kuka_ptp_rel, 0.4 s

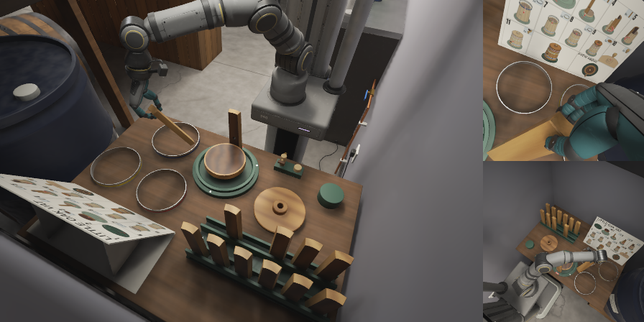R joints 15 38 -37 69 27 71 -22, 460 -286 1050, -38 23 -90, 79 -43 -44, 12, tips 13 26 104, 21 51 105, 6 51 105. Torso joints 575. Base. Camera 892 181 1557, -57 -25 -78, -42 91 2

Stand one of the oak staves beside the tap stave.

PTP_REL {A1 -0.59, A2 -19.23, A3 3.13, A4 24.60, A5 1.07, A6 -9.97, A7 -23.05}
GRIP(0.0)
